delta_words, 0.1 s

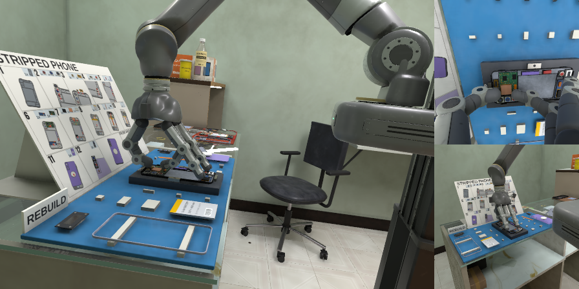R -124 200 622, 6 100 -1, 98 -6 -19, 19, tips 0 -23 158, 30 115 165, 0 19 160, -30 114 166. Base. Camera 240, 2 21 98, 100 -10 0

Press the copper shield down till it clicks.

R right 1 up 3 cw 16 tipleft 1 close 8t500506499i500509492m500495500r500510491 B500500500
